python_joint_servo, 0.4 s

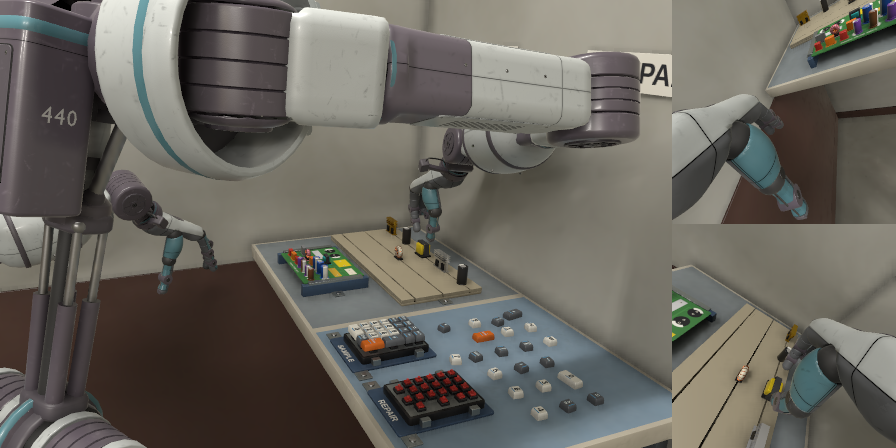R joints 98 36 -104 83 94 -35 -10, 794 -74 80, -1 1 -100, 59 80 0, 26, tips 21 26 153, 22 91 155, 8 54 93. L joints -14 37 6 135 20 -65 22, 426 338 -13, 5 2 -100, -100 2 -5, 119, tips 21 14 152, 30 -130 154, 6 -130 154. Torso joints 533. Base. Camera -410 -621 528, 79 52 -32, 56 -83 2
right.servo_j([1.714, 0.635, -1.811, 1.448, 1.642, -0.613, -0.178])
right.gripper.move(0.026)
right.move_thumb(0.021, 0.026, 0.153)
right.move_index(0.022, 0.091, 0.155)
right.move_middle(0.008, 0.054, 0.093)
left.servo_j([-0.237, 0.637, 0.106, 2.352, 0.357, -1.127, 0.382])
left.gripper.move(0.119)
left.move_thumb(0.021, 0.014, 0.152)
left.move_index(0.030, -0.130, 0.154)
left.move_middle(0.006, -0.130, 0.154)
torso.move(0.533)
base.move(0.000, 0.000, 0.000)

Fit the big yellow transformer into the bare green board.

right.servo_j([1.710, 0.632, -1.814, 1.443, 1.628, -0.609, -0.175])
right.move_index(0.022, 0.090, 0.155)
left.servo_j([-0.237, 0.637, 0.105, 2.352, 0.357, -1.127, 0.382])
